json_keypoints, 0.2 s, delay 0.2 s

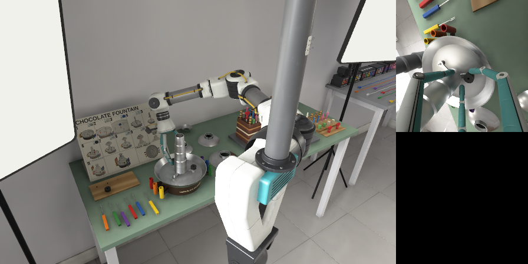R 560 -222 103, -38 9 -92, 45 -85 -27, 44, tips 0 -28 199, 26 12 199, -24 14 199. Base. Camera -228 483 907, 57 -63 -52, -74 -67 1
{"arm": {"points": [605.4, -232.1, 213.7, 545.5, -194.5, 111.6, 574.6, -249.0, 94.5], "thumb": [0.0, -28.1, 199.3], "index": [26.5, 12.1, 199.2], "middle": [-24.4, 14.1, 199.4]}, "base": [0.0, 0.0, 0.000]}

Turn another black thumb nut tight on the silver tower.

{"arm": {"points": [602.9, -246.1, 213.4, 557.0, -203.9, 106.1, 557.2, -267.0, 99.9], "thumb": [0.0, -27.9, 199.3], "index": [23.0, 15.3, 199.3], "middle": [-24.7, 13.7, 199.4]}, "base": [0.0, -0.2, 0.000]}
